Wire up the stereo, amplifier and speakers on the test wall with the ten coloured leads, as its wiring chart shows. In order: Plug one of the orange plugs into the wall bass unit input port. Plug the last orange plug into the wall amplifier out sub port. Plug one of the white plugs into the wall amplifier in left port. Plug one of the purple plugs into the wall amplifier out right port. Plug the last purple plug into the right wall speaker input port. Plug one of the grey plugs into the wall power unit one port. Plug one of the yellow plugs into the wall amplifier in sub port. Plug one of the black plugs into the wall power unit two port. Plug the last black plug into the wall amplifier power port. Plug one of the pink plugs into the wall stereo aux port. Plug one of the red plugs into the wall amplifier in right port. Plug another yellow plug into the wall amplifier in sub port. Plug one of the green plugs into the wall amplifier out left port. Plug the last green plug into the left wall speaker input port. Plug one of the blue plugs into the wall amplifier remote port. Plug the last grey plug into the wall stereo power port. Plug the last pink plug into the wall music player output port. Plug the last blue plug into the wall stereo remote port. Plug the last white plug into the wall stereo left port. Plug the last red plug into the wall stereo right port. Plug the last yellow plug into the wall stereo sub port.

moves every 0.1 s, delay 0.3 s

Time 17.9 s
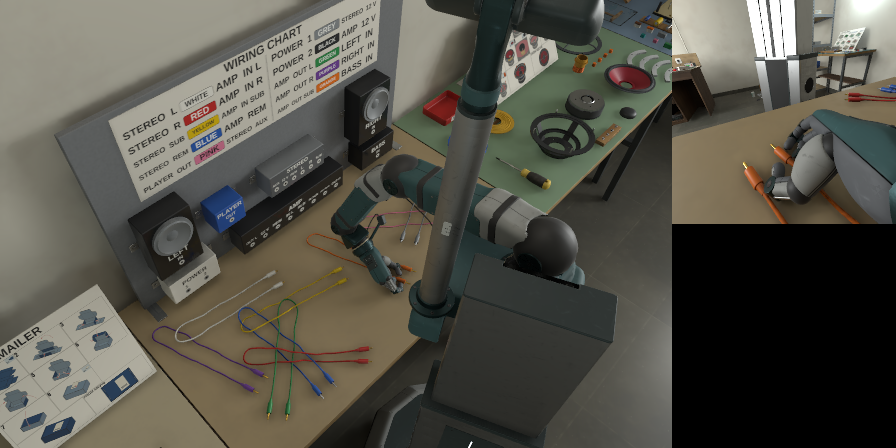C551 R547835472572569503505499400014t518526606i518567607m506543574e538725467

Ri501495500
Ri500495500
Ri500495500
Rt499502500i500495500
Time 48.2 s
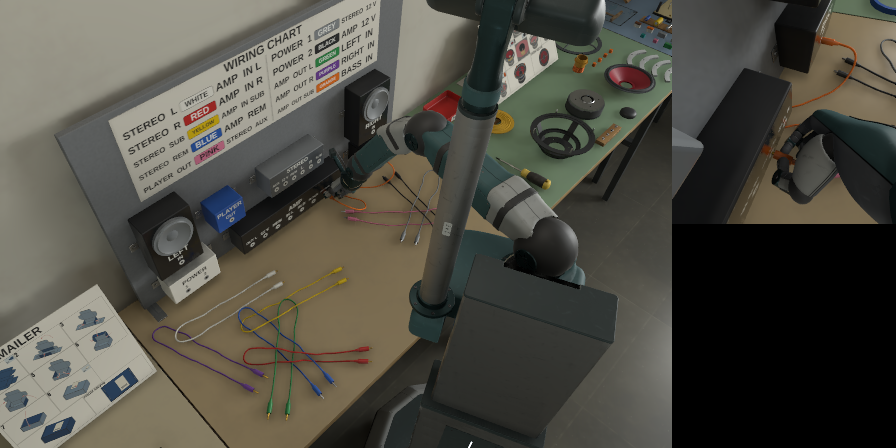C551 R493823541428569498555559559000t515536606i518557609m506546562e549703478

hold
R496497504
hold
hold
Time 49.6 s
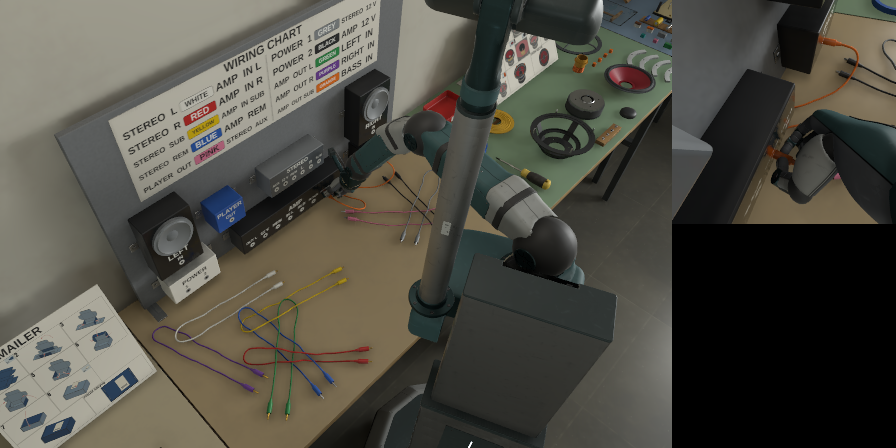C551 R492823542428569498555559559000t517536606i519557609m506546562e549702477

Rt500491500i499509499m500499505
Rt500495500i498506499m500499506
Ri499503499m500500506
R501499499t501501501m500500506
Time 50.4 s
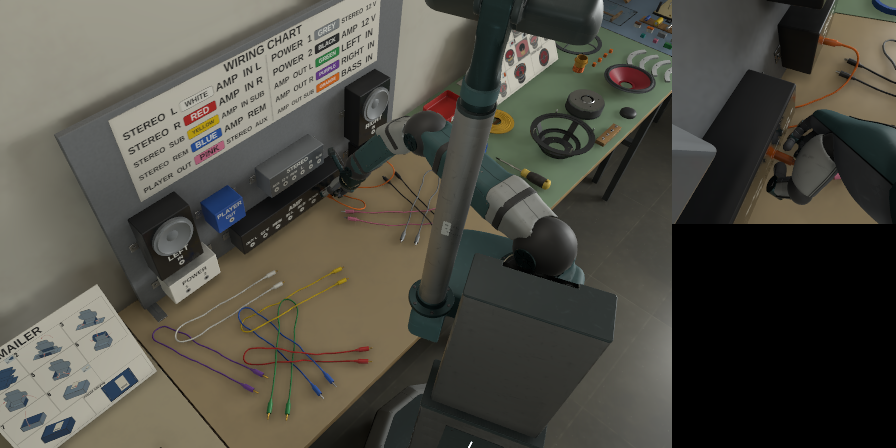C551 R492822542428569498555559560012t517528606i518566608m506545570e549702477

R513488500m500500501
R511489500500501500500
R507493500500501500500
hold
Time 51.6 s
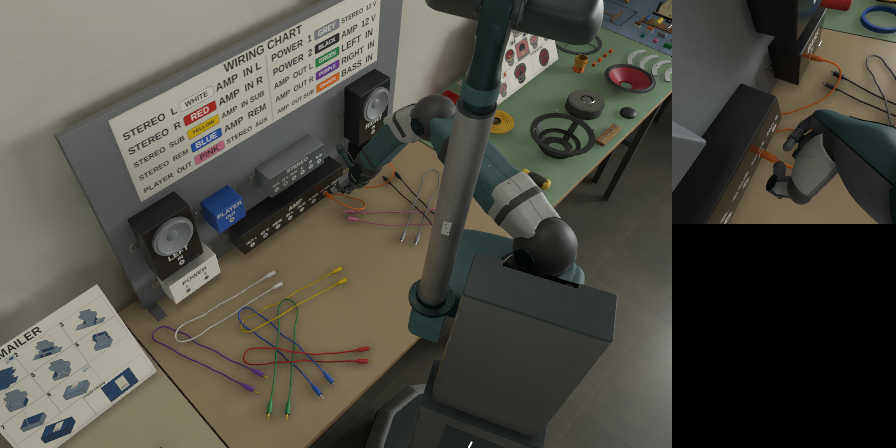C551 R498815538429570497552556565011t517529607i518565608m506544574e552692477

R484498462510478496500
R483497461511477496500
R483497460512476496500
R483497460512476496500
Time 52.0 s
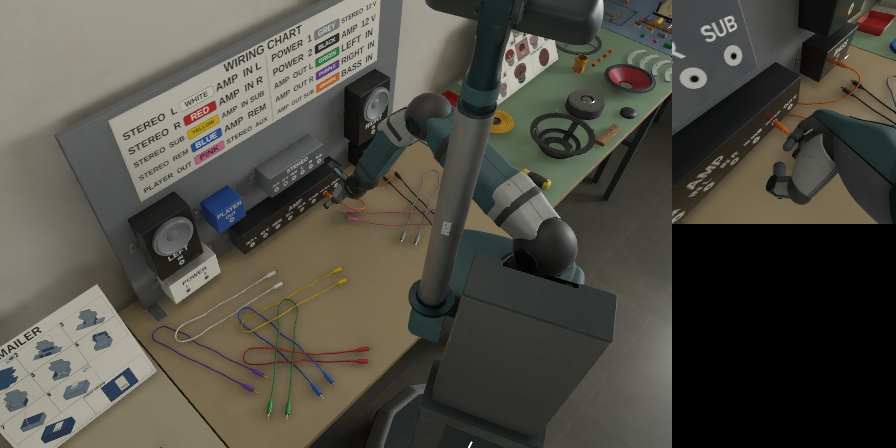C551 R493814524435575486532543584011t517528607i518565608m506544574e548687473

R483497460512477497500
R483497459512477497500
R483497460513477496500
R483497460513477497500
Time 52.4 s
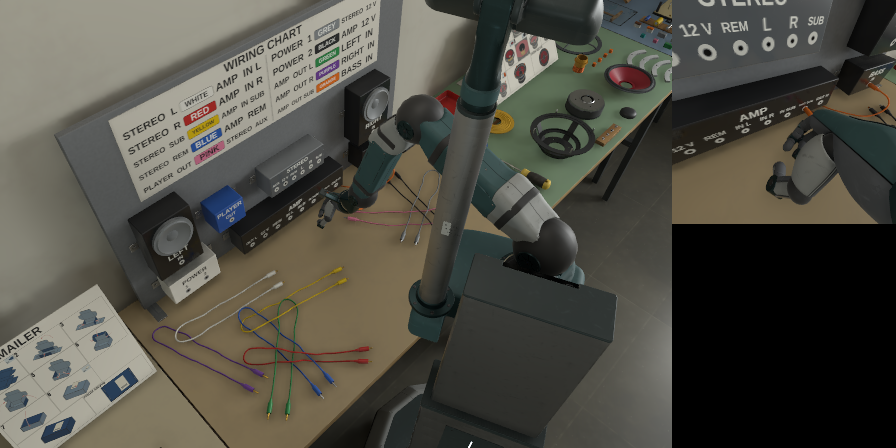C551 R487813507447582479501525597011t517528607i518565608m506544574e543683466

R483498460513478497500
R484498460513478497500
R485498463512479498500
R486499466511481498500
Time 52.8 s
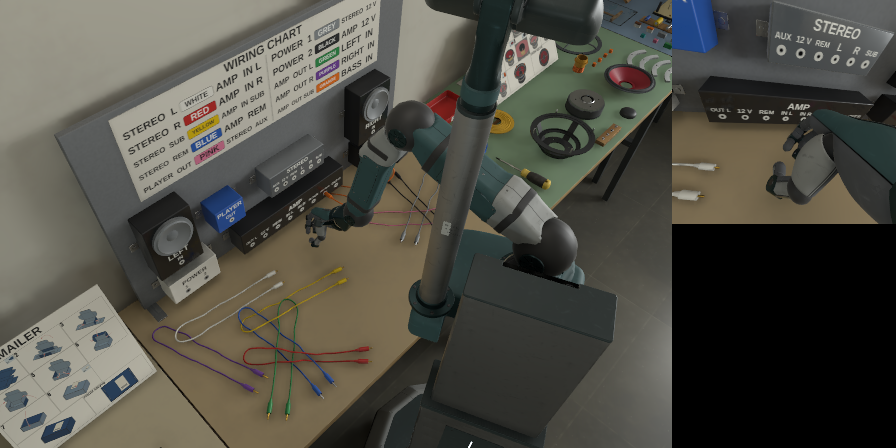C551 R480812490459589479467507594011t517528607i518565608m506544574e537681459

R487503467510483499500
R488509470508486499500
R491517477505490500500
R494521483502495500500
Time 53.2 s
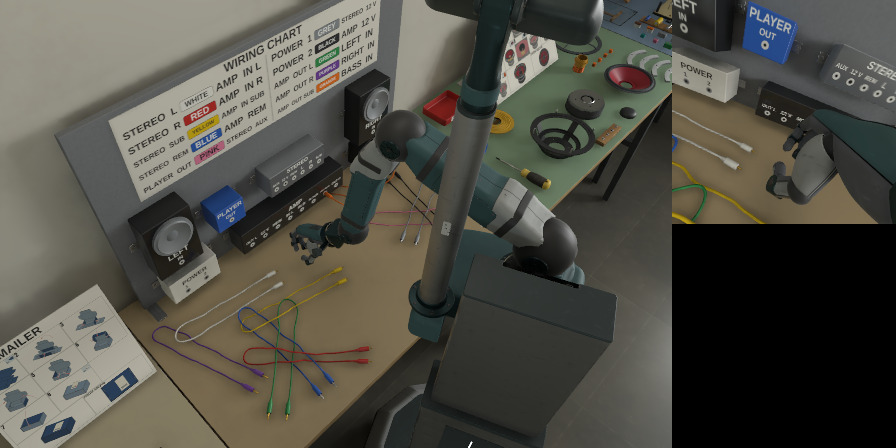C551 R474812475468594486440492580011t517528607i518565608m506544574e532681451

R496521488500497500500
R496518491
R498512494500499501500
R499508496
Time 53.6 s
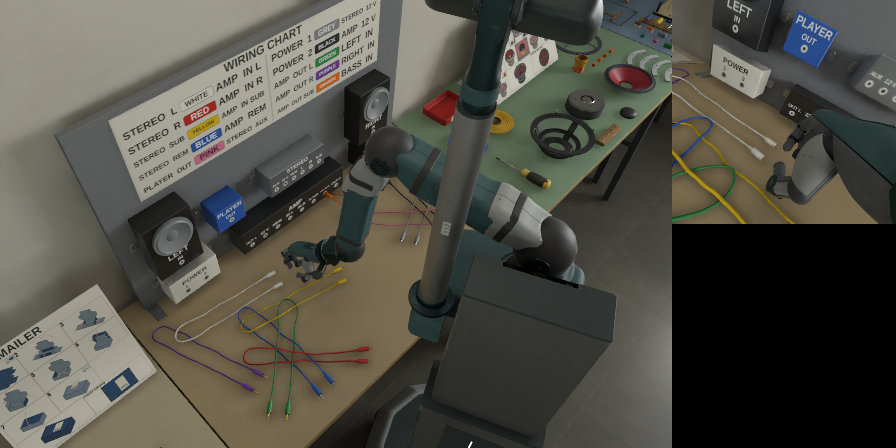C551 R471819466471595488430488571011t517528607i518565608m506544574e527687446

R500505498
R499502499
hold
hold
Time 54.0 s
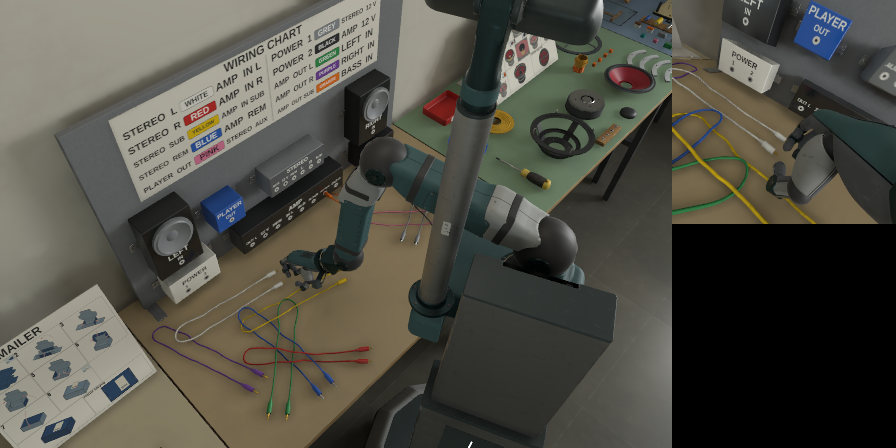C551 R470824464470595488429487570011t517528607i518565608m506544574e524693445

hold
R491504501
R481508503499499500500
R476511503
R476511504
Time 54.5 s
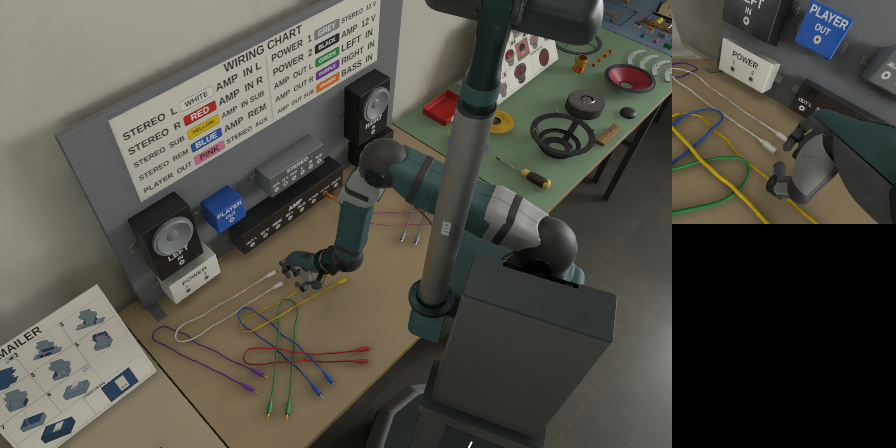C551 R470825464470595488429487570011t517528607i518565608m506544574e524693445

R482513503
R489514502
R495513501500500501500
R499510501
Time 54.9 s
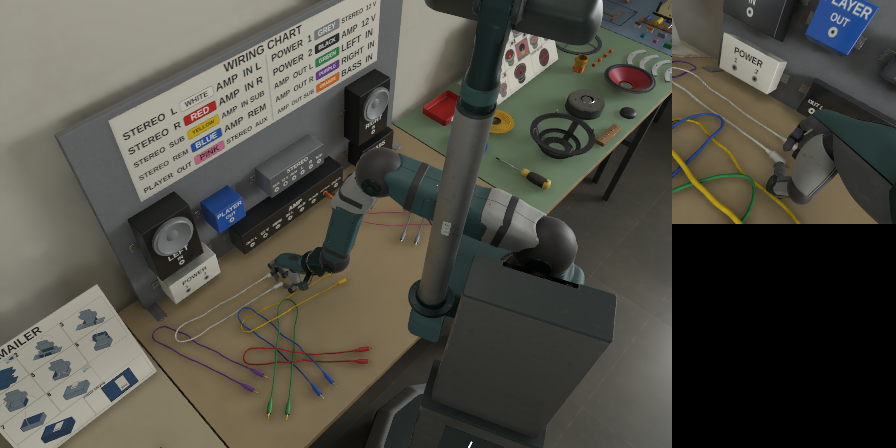C551 R460829465471595486429488569011t517528607i518565608m506544574e522700444

R501505500
hold
Rt499504501i500495500
hold
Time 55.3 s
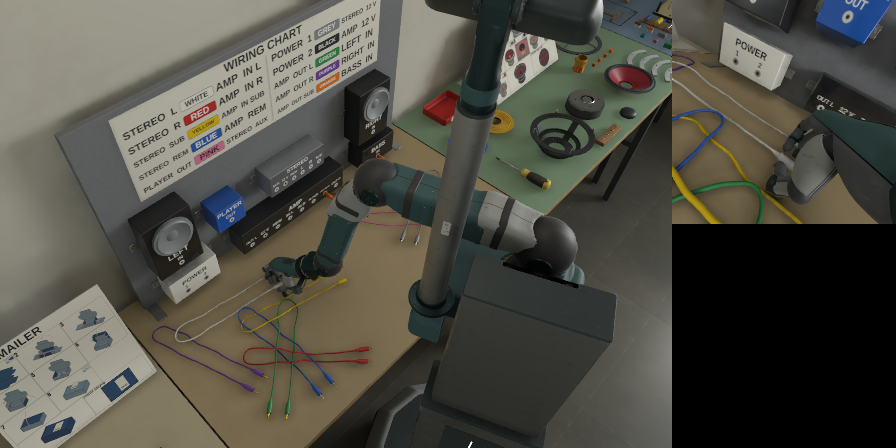C551 R457834466470594486429488569010t518529606i518565608m506544574e522706444

Ri500495500
Rt500502501i501495500
Ri501495500
Rt500498501i501495500
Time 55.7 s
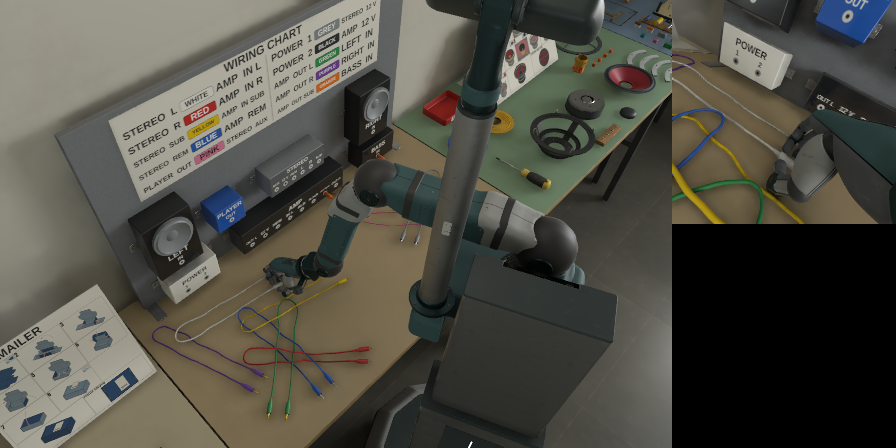C551 R457834466470594486429488569006t518532606i518562608m506544574e522706444

Rt499498500i500499499
Rt499499500m500500498
R501502500501498498500t499501500i500498499m500500497
R501502500504495495500m500500497
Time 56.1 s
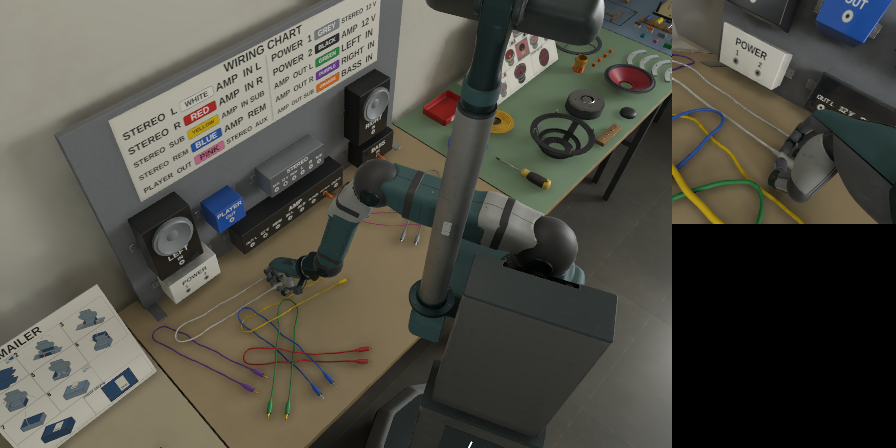C551 R457835466470594486429487569002t518534606i519557609m506544574e522706444

R500501500506492494500m500500497
R500501500506491494500
R500501500507491494500
R501501500507490494500
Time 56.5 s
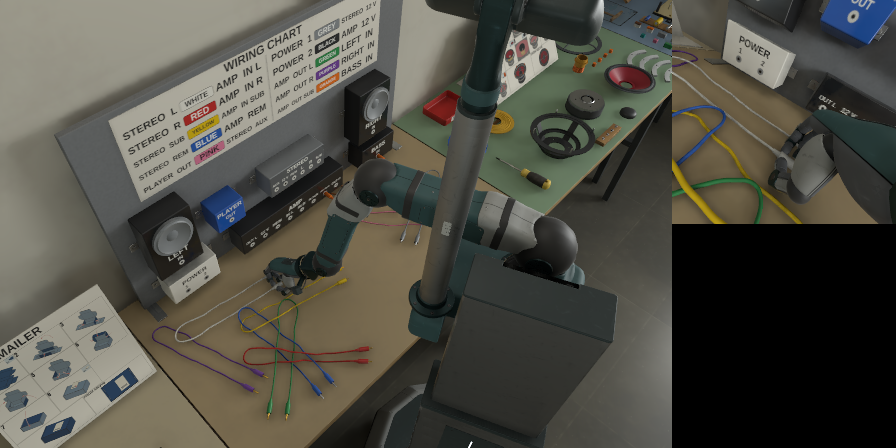C551 R457835466474596487426488566001t518534605i519557608m506544572e522706444

R501501499507490494500
R500501499507490494500
R500501499508489494500
R500501499508489495500
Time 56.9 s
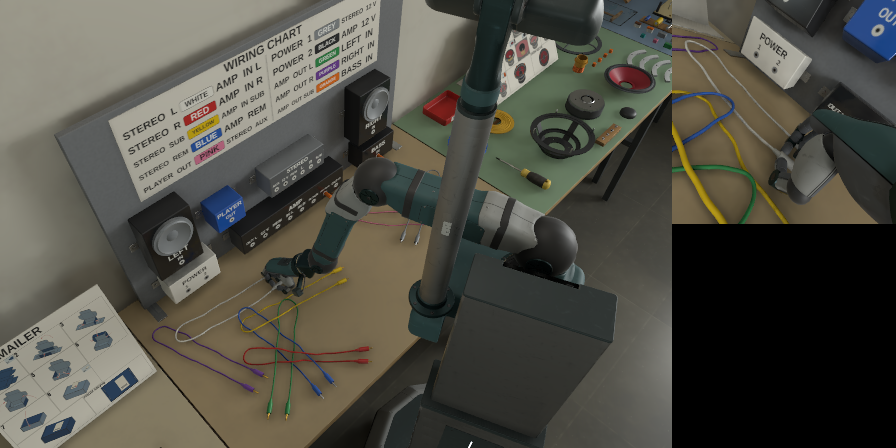C551 R458835466484598494417489554001t518534606i519557608m507544570e521704444

R500501499508489495500
R501501500508489496500
R501501500509489496500
R500501499509489496500
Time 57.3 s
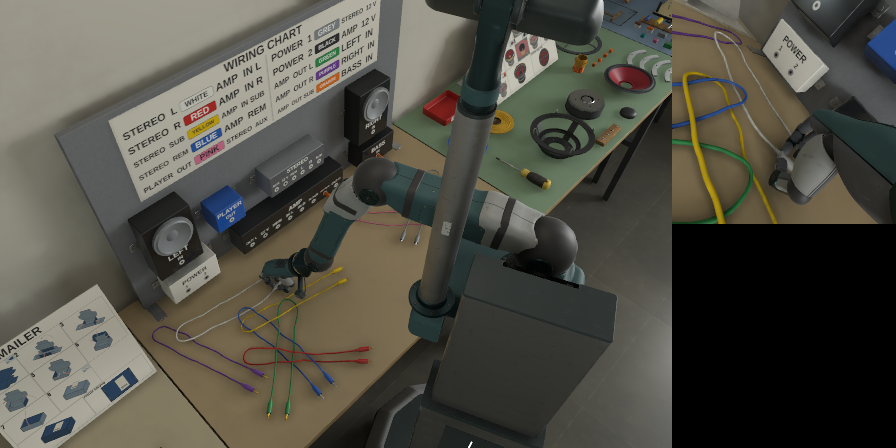C551 R458835466492600504409491539001t518534606i519557608m507544570e521704443

R500501499509489497500
R501501499509489497500
R501501500509489498500
R501501500509489498500
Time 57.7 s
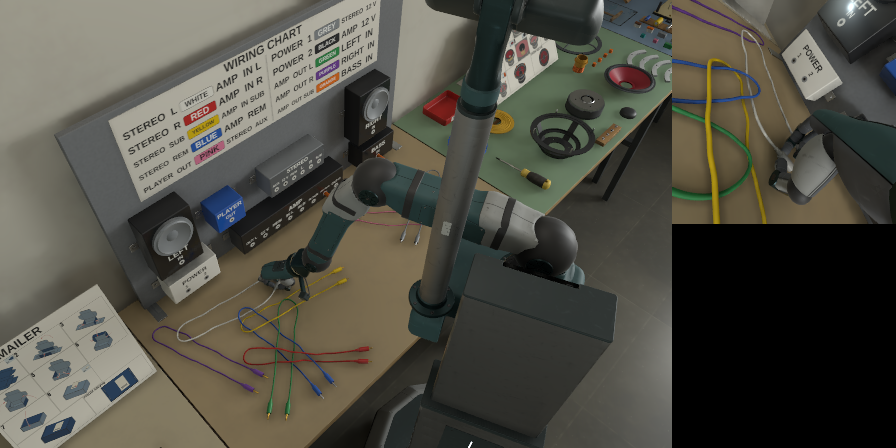C551 R458835467496599515403493523001t518534606i519556608m507544570e521704442

R501501499509490498500
R501501499509490499500
R501501500510490499500
R501501500510490499500
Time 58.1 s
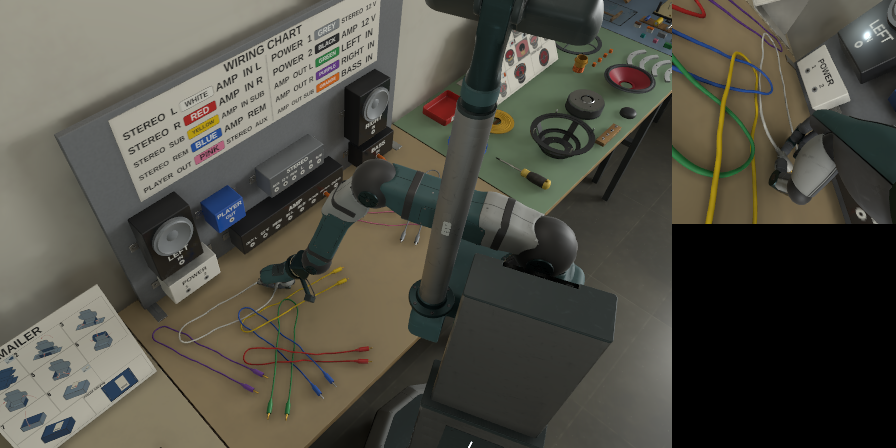C551 R458834467496596528400494506001t518534606i519556608m507544570e521704441

R501501499509491500500
R501501499509491500500t501501500i500499500
R501502500509491500500
R501502500509492501500
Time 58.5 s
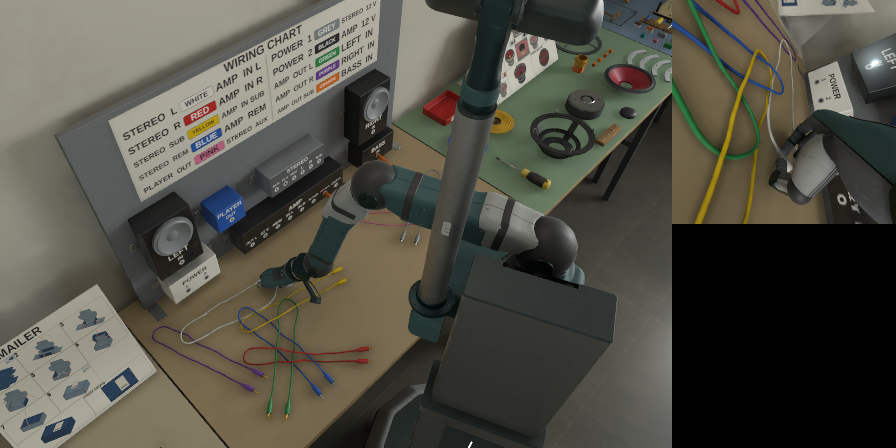C551 R457834468492591541401496490001t518534606i519556608m507544570e520704441

R501502500509492501500
R501502500510492501500
R501502500510493502500
R501502500509494502500
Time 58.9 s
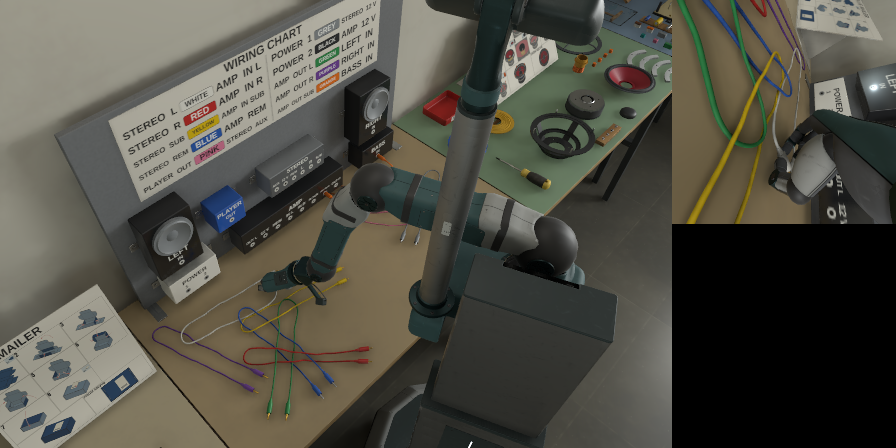C551 R457834468486585551403497477001t518534606i518557608m507544570e520705440

R501502500509494502500
R501502500509494502500
R501502500507495502500
R501502501504498501500
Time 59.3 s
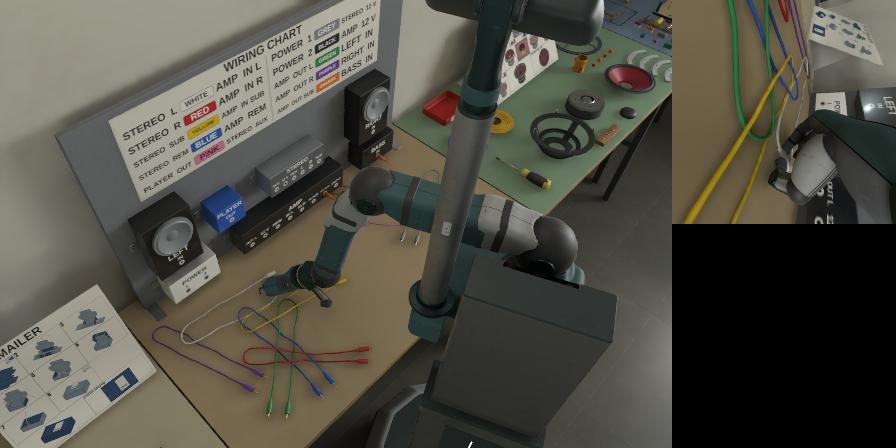C551 R457833468478576560406499467001t518534606i518557608m507544570e519707439

hold
hold
hold
hold
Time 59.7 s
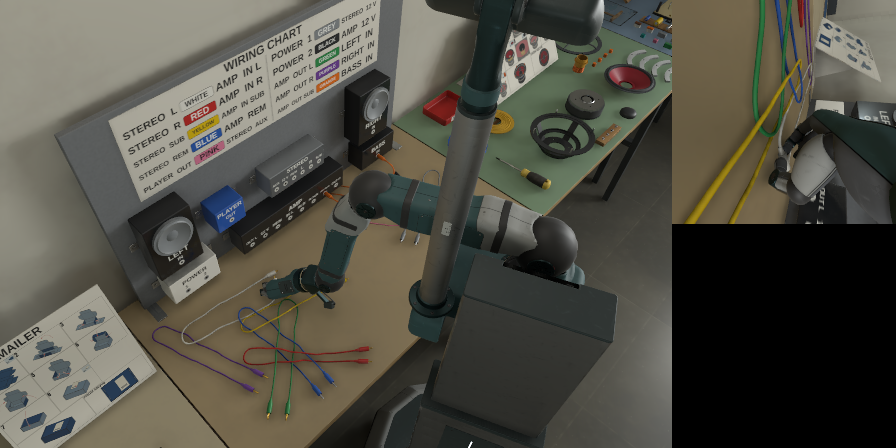C551 R457833468472570566408500461001t518534606i518557608m507544570e519709439

Rt500504498i501495498
R501499500t501507497i502492496m500500498
R501497500t501511495i502489494m500500497
R500493500t501509495i502491495m500500497
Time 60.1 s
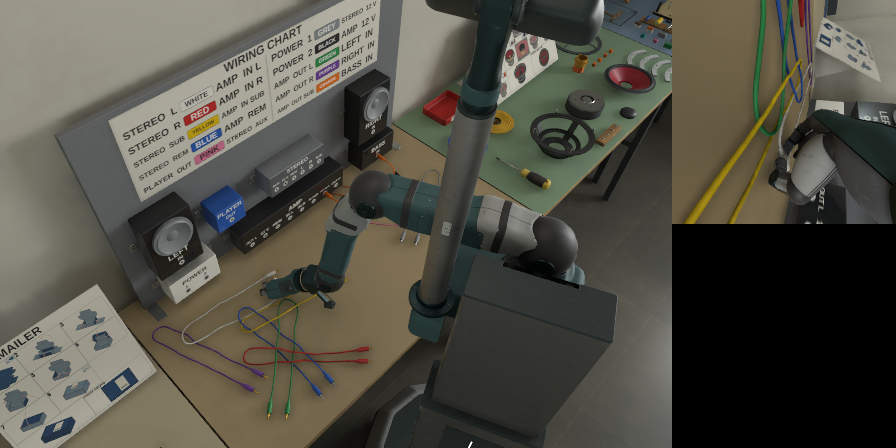C551 R457833468472569566408500461001t518534606i518557608m507544570e519709439

R500489500t501507497i501494497m500500497
R500486500t500505498i501495498m500500497
R500484500
R500484500m500501498
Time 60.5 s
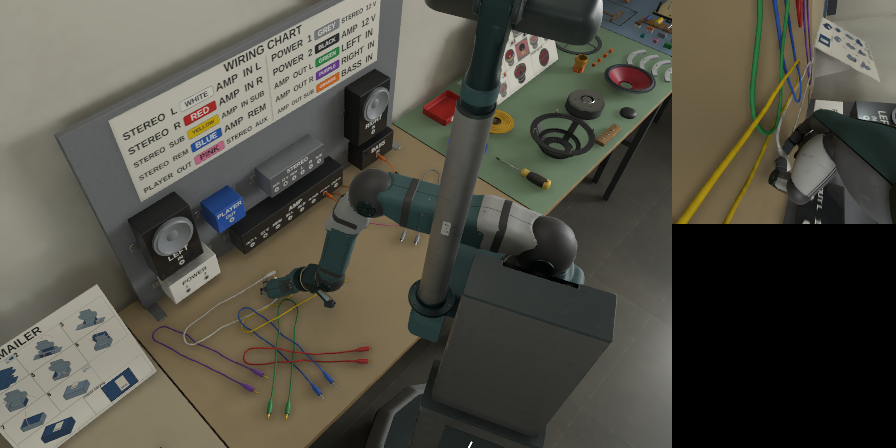C551 R457832468472570566408500461000t518534606i519556608m507544567e519707439

R500484500
R501488500
R500491501
R500495501
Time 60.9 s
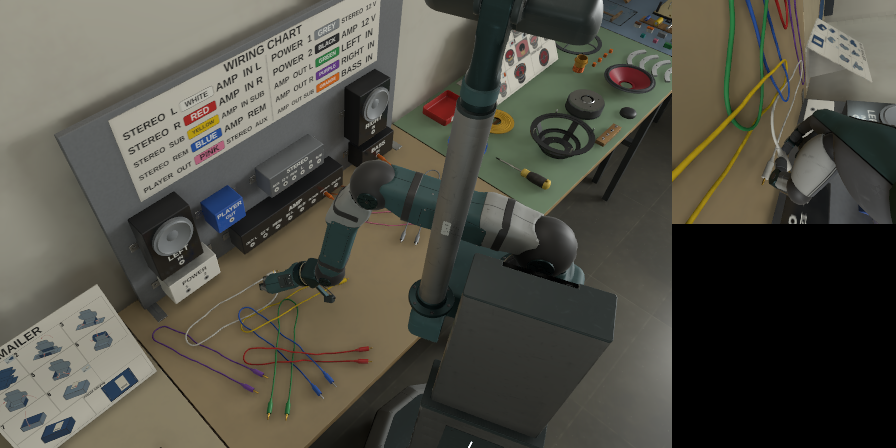C551 R457825468472569566408500461001t518534606i519556608m507544564e520701439

R500498500
hold
hold
hold
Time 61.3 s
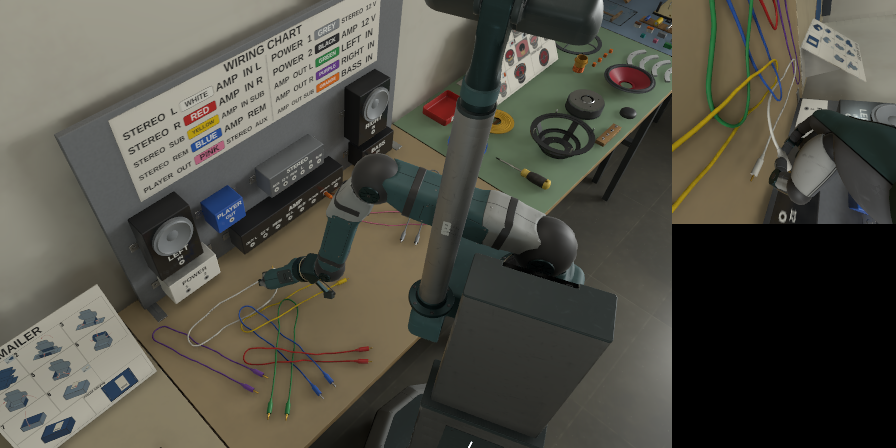C551 R457821468472569566408500461001t518534606i519556608m507545563e520697439

R505500510502499495500
R510501522505498490500
R514501531506497486500
R517501537506496482500
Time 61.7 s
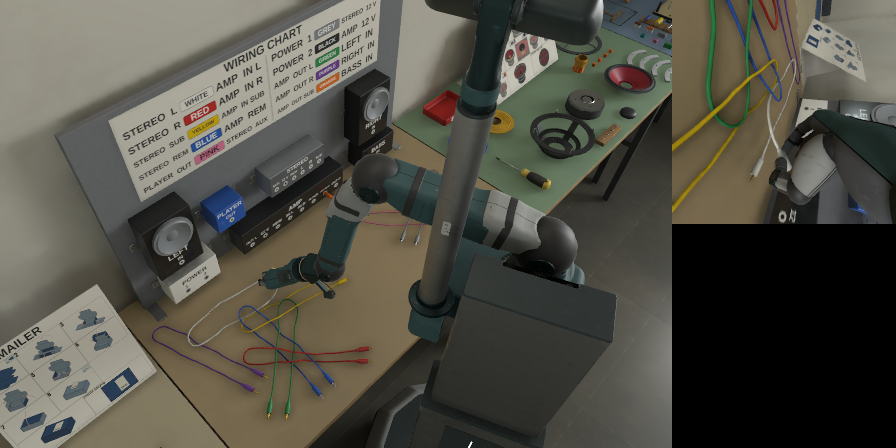C551 R457821468472569566408501461001t518534606i519556608m507545563e520697439

R519501543506495480500t501507497i501494497
R521501546505494479500t501508496i501492496
R521501545503494480500t501509495
R519500541502494482500t502510495i502491495
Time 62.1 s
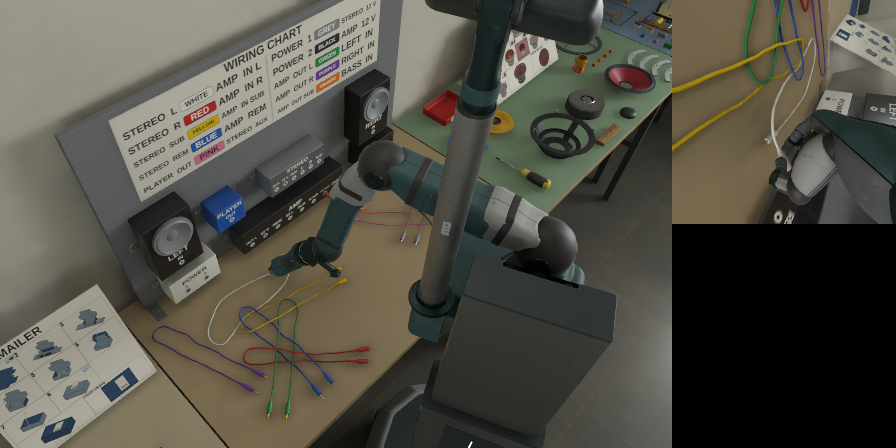C551 R464822483485568572414526457001t518534606i519556608m507545563e524694445

R516500536501494485500t502511494i502490494
R513500532500495488500t501512494i502489494
R504500526499497492500
R496500520500498496500t501508496i502492496m500500499
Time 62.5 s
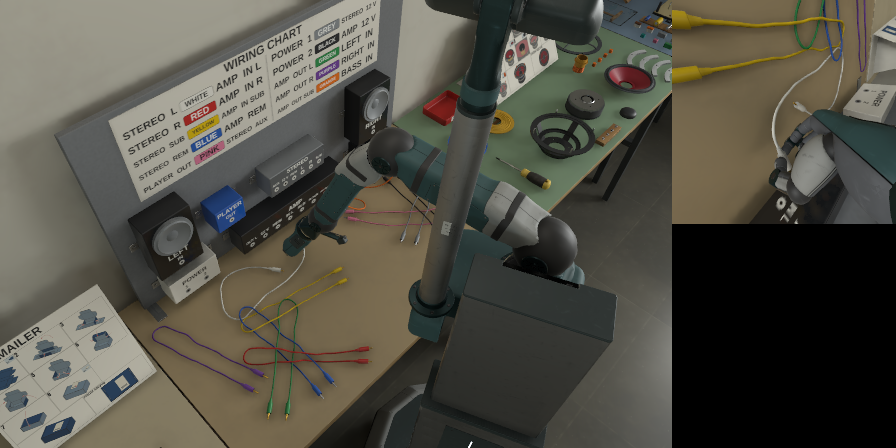C551 R473822501497567574429551451001t519535606i519556608m507545563e529694454

R494500514500499498500t501507497i501493497
R494500508t501506497i501495497
R496500504t500505497
R498500501
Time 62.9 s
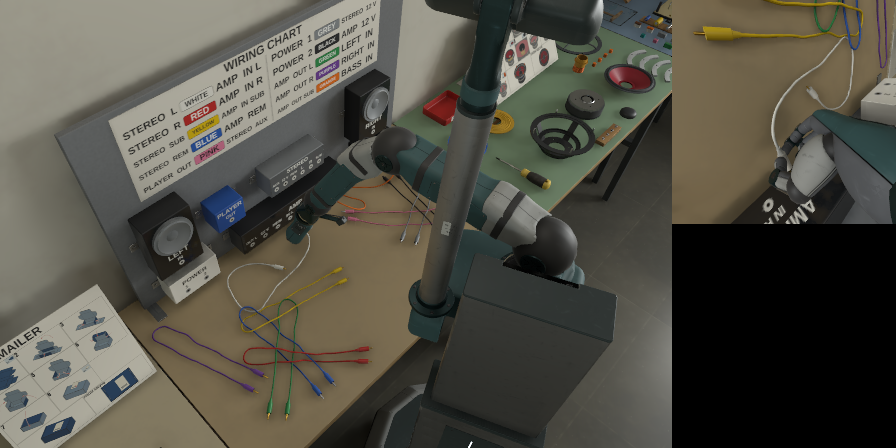C551 R474823512501568574438558447001t519535606i519556608m507545563e531697458

Ri501495498
R500500500
hold
hold
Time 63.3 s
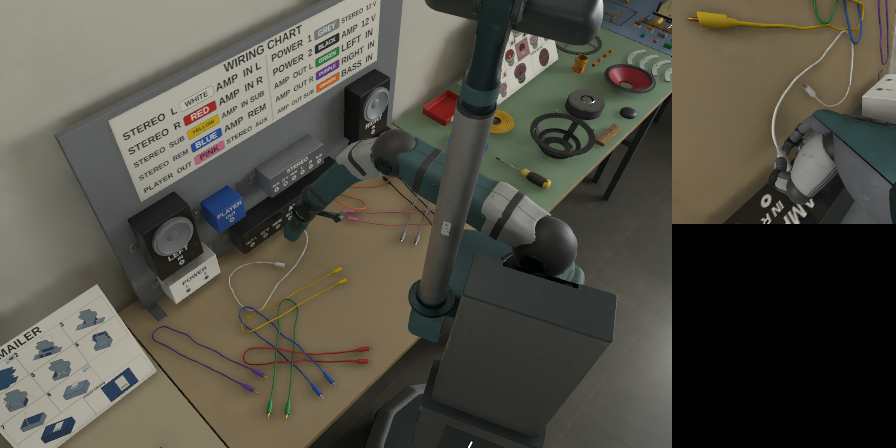C551 R472823513501568574438558447001t519534606i519556608m507545562e531700459

hold
hold
hold
hold
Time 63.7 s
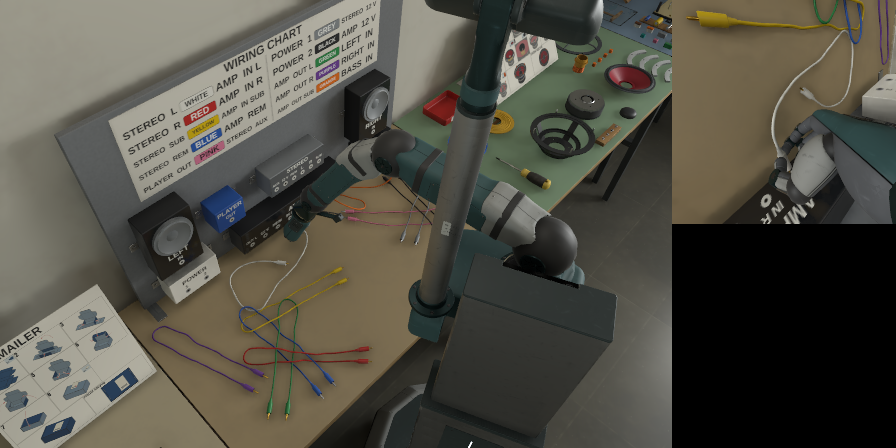C551 R472823513501568574438558447001t518534606i519556609m507545562e531700459

hold
hold
R499499501498499496500
R497499503496498492500
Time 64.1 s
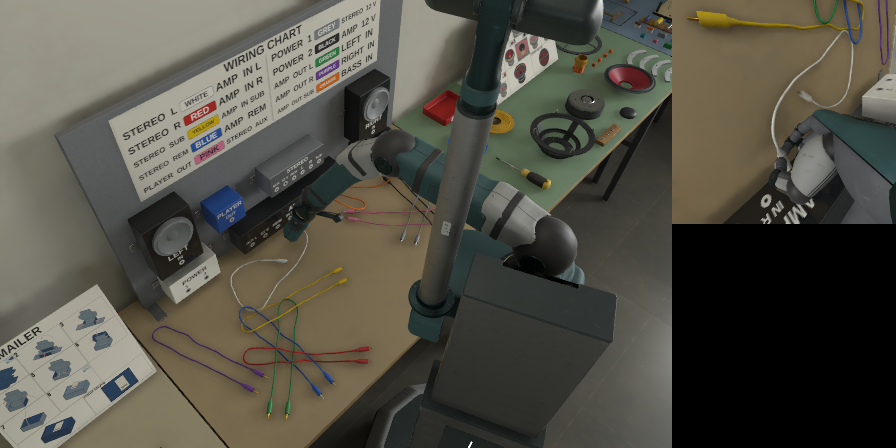C551 R472823513501568574438558447001t518534606i519556609m507545562e531700459

R496499504497498494500
R496499504
R497500503
R497500503
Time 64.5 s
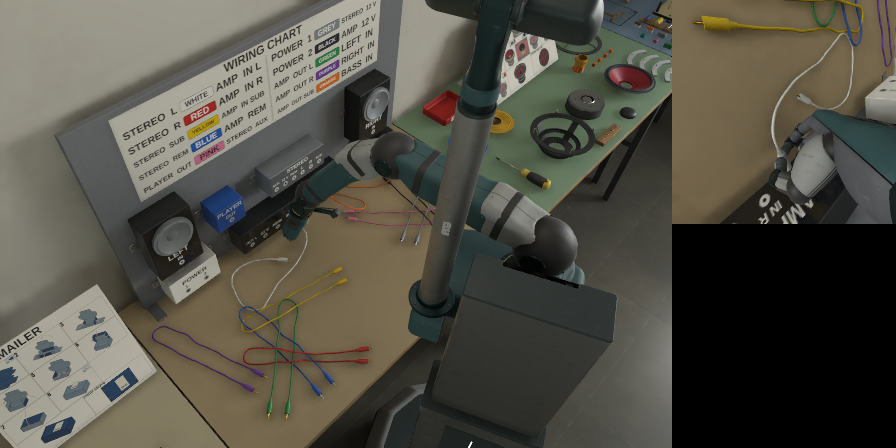C551 R471823514504570571443560444001t518534606i519556609m507545562e531701459

R498500503
R498499503
hold
R499500501t501506497i501493496
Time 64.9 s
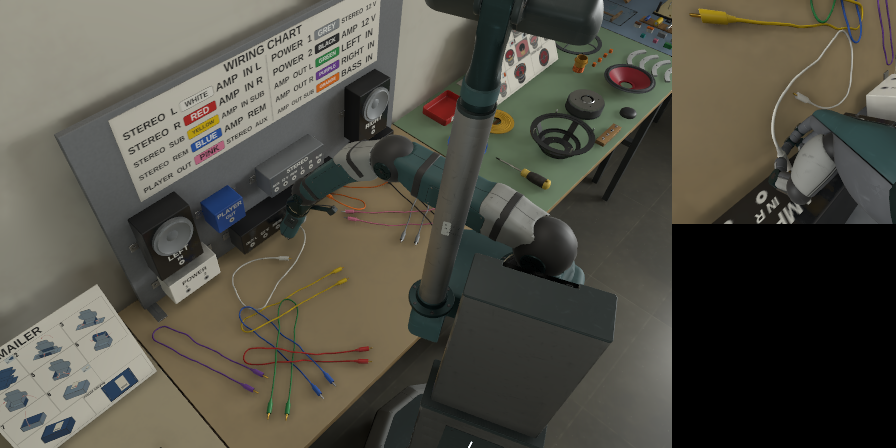C551 R470823516504570571443560444001t518534606i519556609m507545562e531704460

Rt501508497i501492496
Rt501509496i501491495
Rt501510495
Rt501511494i502489494
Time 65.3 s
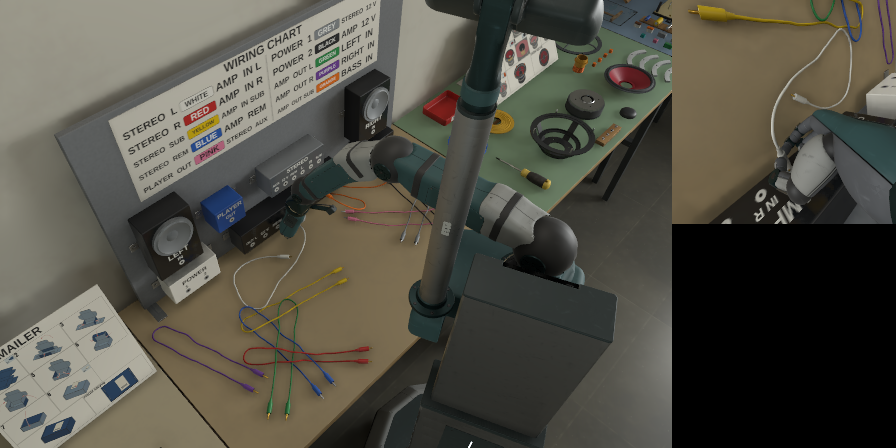C551 R470823516504570571444560444001t519535606i519556608m507545562e531704460

hold
Rt502513493i503487492
R499498501t502519488i504482487m500500501
R499497502t503520488i505481487
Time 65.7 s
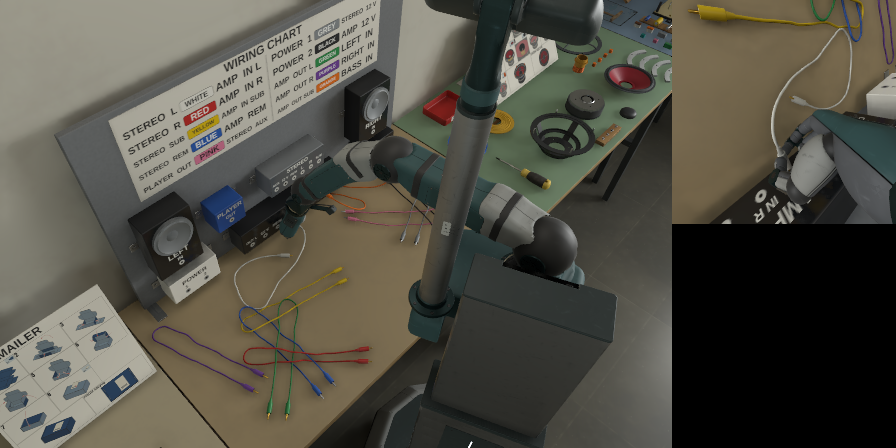C551 R470823516504570571444560444001t519535606i518556608m507545562e531705460

R498496504t503521487i505480486
R496496505
R495496506t502520488
R495496507
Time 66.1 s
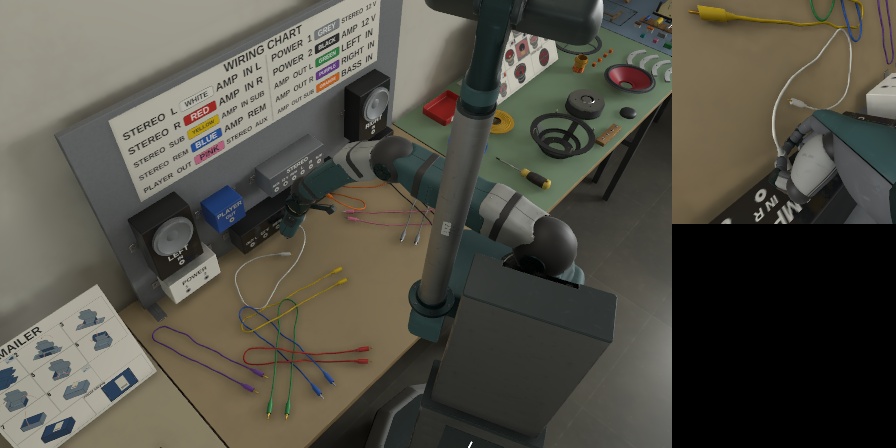C551 R470823516505571571444560443000t519536606i518556608m507545563e531704460

R494497507
R493497507
R493497507
R493497505
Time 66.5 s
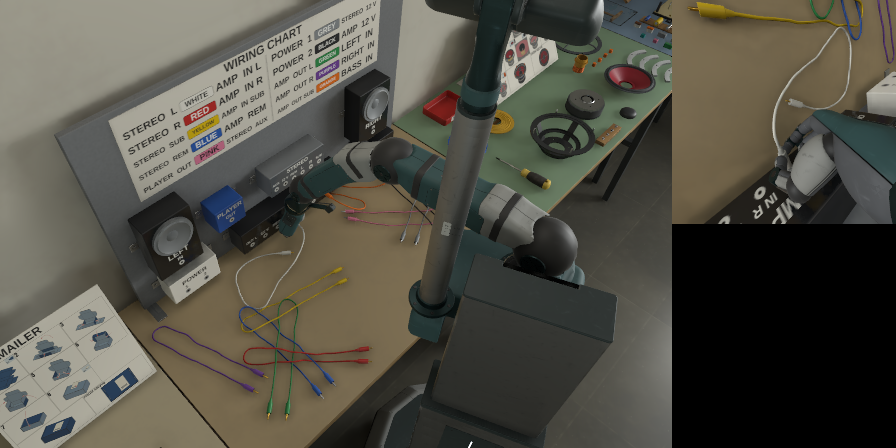C551 R469823517505571571444561443000t519536605i518557609m507545563e531706460

R494496504
R494495505
hold
R494496506
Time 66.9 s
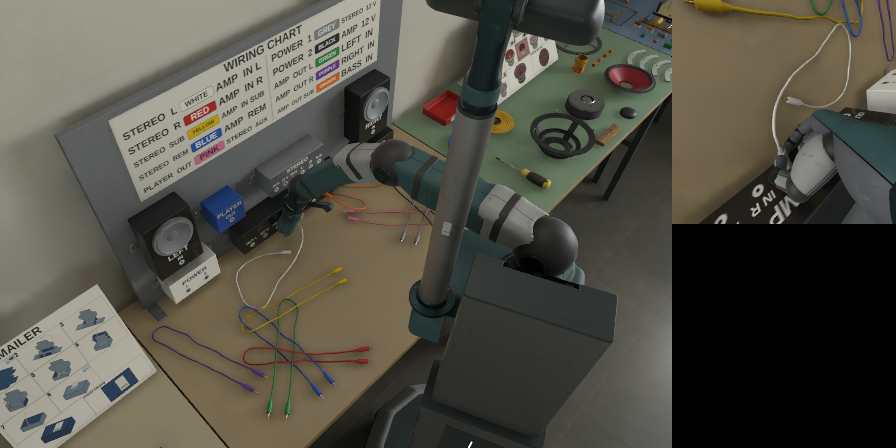C551 R468823518505571571444560443000t520537605i518557609m507545563e531707460

hold
hold
R498497503t500517489m500500499
R500498500t500515491i504482488
R501499499t500514492i504483489
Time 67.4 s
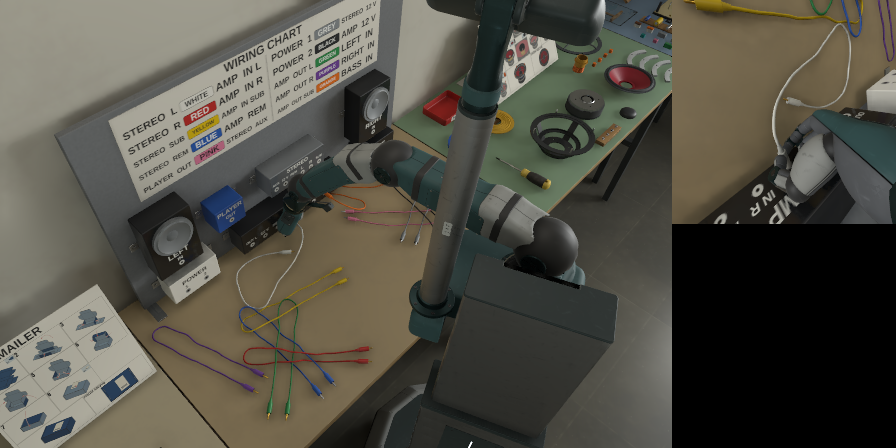C551 R468823518505571571444561443000t520537605i518557609m507545563e531708460

R501499499t499513493i503484490
Rt500512494i503485491
R500499501t500509495i502489493
Rt500503498i500496498
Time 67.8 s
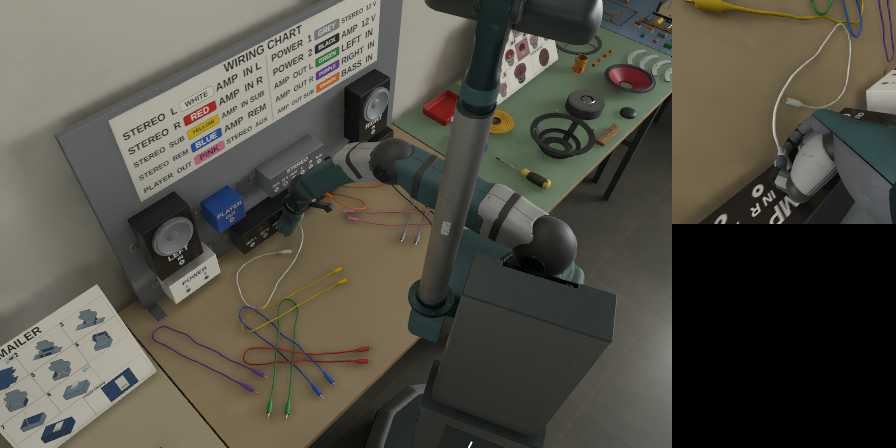C551 R468823518504570571444560444000t520536605i518557609m507545562e531706460

Rt501499500i500501500
Rt501497501i500503500
Rt500495501i499505499
R500500500t499492501i499509499m500499505
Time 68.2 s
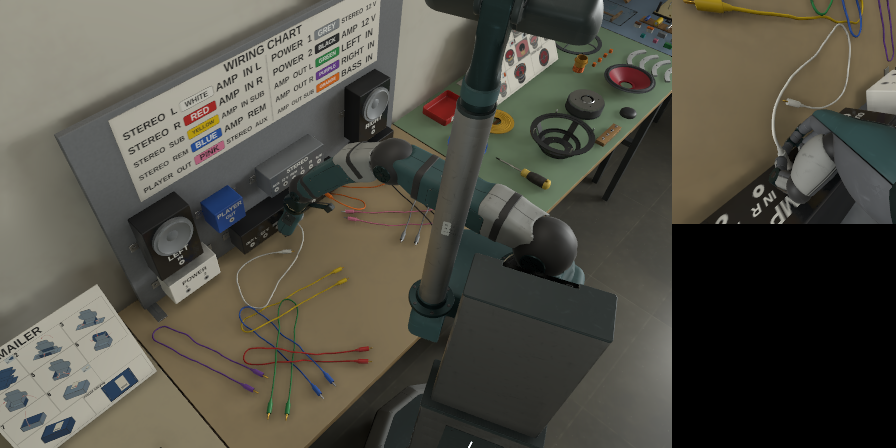C551 R468823518504570571444560444000t519536606i518557609m507545562e531706460

Rt498496500i499507499m500499506
Ri500503500m500500506
R500499499i500499500m500500506
R500496496m500500506
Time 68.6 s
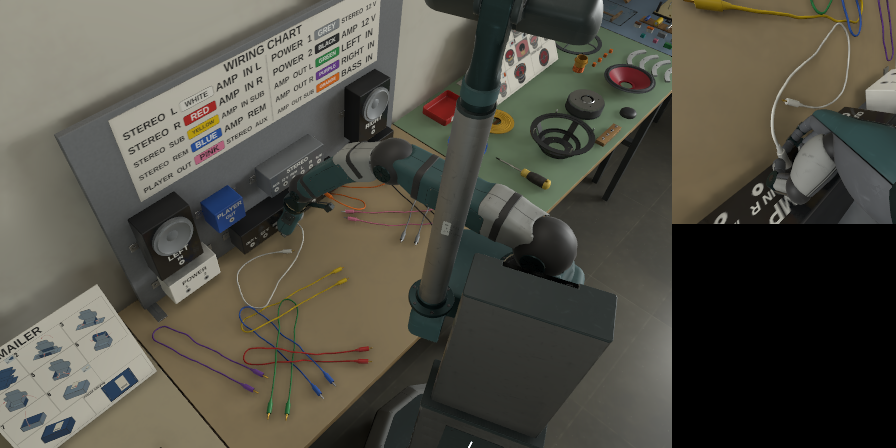C551 R468822518504570571443560444008t519530607i518563608m507544563e531706460

R500493492500499500500
R500489489500498500500
R500487487500498500500
R499487488
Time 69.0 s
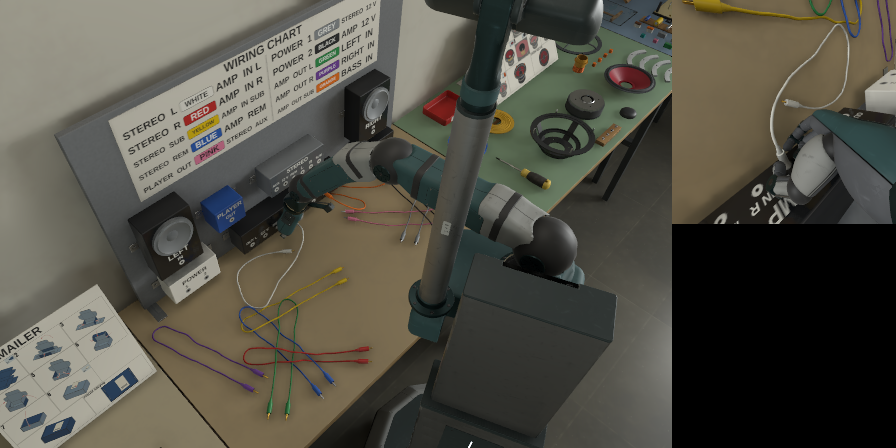C551 R468822517504570571443560444011t518529606i517565608m507544572e531705460

R499489489500499500500
R500493493
hold
hold
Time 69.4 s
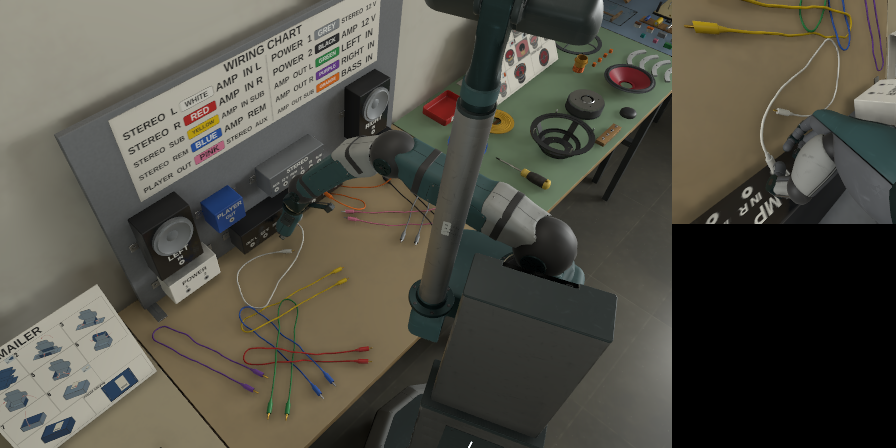C551 R468817512502570571445560442011t518529606i517565608m507544574e530698457

hold
R506497494500499500500
R513494487
R519492481
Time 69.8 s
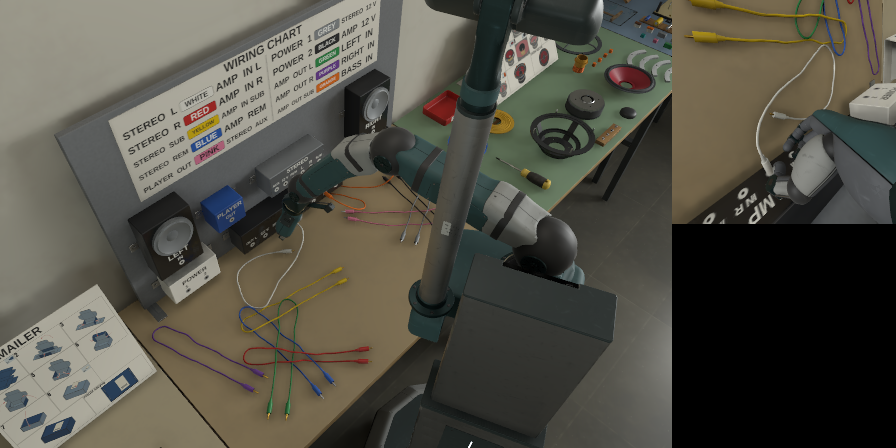C551 R468815510502570571445560442011t518529606i517565608m507544574e530696456

R522491479500499500500
R523490477
R524490476499499499500
R524491478500499499500
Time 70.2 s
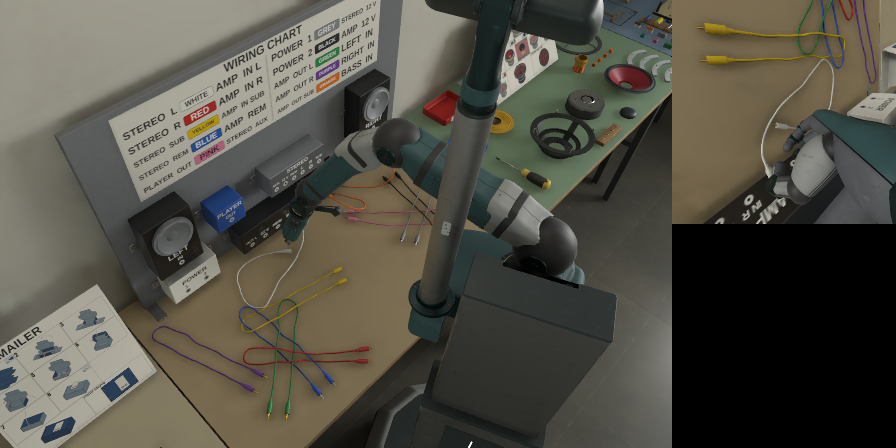C551 R474812504501570571446560441011t518529606i517565608m507544574e531689455

R522491480500499500500
R518492482500499499500
R515494485500499499500
R509497492
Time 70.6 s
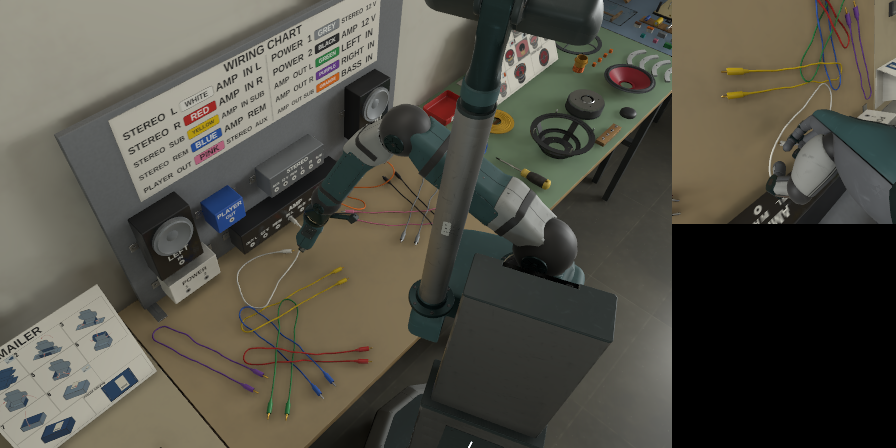C551 R484808494499570571447560440011t518529606i517565608m507544574e534678451

R503499498
hold
hold
R500500500500500500500 B500500496
